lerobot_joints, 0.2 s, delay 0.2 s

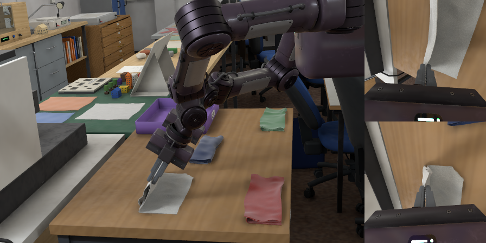R joints 15 27 -47 107 -11 -77 157, 499 -86 84, 53 -6 -84, -84 8 -53, 2. L joints 90 28 -125 104 -40 -38 62, 516 93 83, 53 -5 -84, -84 8 -54, 2. Torso joints 829. Base. Camera 275 1360 618, 12 -95 -29, -99 -10 -7
{"right_j1.pos": 14.7, "right_j2.pos": 27.1, "right_j3.pos": -47.1, "right_j4.pos": 106.8, "right_j5.pos": -10.5, "right_j6.pos": -77.4, "right_j7.pos": 157.4, "right_grip.pos": 2, "left_j1.pos": 89.5, "left_j2.pos": 28.0, "left_j3.pos": -125.4, "left_j4.pos": 103.9, "left_j5.pos": -40.2, "left_j6.pos": -38.2, "left_j7.pos": 61.8, "left_grip.pos": 2, "t1.pos": 828.6, "forward.pos": 0.0, "left.pos": 0.0, "turn_left.pos": 0.0}

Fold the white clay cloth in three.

{"right_j1.pos": 35.4, "right_j2.pos": 38.0, "right_j3.pos": -88.8, "right_j4.pos": 108.3, "right_j5.pos": 25.3, "right_j6.pos": -72.3, "right_j7.pos": 159.2, "right_grip.pos": 4, "left_j1.pos": 83.8, "left_j2.pos": 30.5, "left_j3.pos": -132.4, "left_j4.pos": 109.1, "left_j5.pos": -17.9, "left_j6.pos": -57.0, "left_j7.pos": 48.3, "left_grip.pos": 3, "t1.pos": 828.8, "forward.pos": -0.1, "left.pos": -0.2, "turn_left.pos": 0.0}
